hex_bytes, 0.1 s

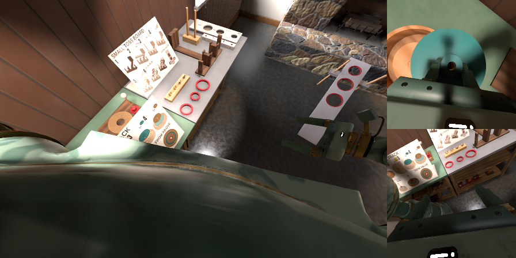R 339 403 168, -63 58 52, 67 7 74, 110. L -576 605 -150, -51 86 9, 15 -1 99, 47. Base. Camera 737, 0 92 40, 100 0 0

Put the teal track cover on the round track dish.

8008008008008008000008056E17E1857802768AA4800800800
